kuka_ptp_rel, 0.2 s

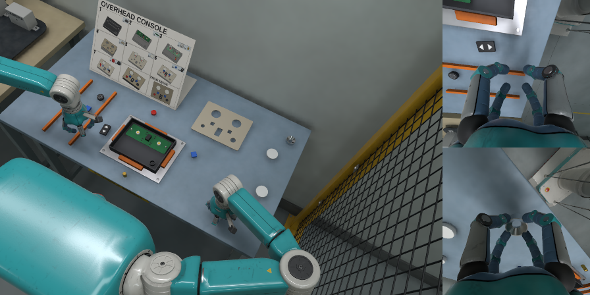R joints 68 82 -74 132 86 -77 -24, 340 -308 55, 1 0 -100, 0 100 0, 32, tips 0 -22 123, 23 0 122, 0 23 122, -22 0 122. L joints 85 73 -80 129 -85 80 -55, 359 255 108, 0 1 -100, -61 -79 -1, 35, tips 0 24 123, 24 0 123, 0 -24 123, -24 0 123. Torso joints 441. Base. Camera -54 -369 1166, 49 14 -86, 45 -88 12

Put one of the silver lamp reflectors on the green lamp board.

R: PTP_REL {A1 0.23, A2 0.13, A3 0.08, A4 0.02, A5 0.31, A6 -0.13, A7 -0.09}
R: GRIP(16.4)
L: PTP_REL {A1 -0.06, A2 -0.01, A3 -0.04, A4 0.00, A5 -0.08, A6 -0.06, A7 -0.01}
L: GRIP(35.3)
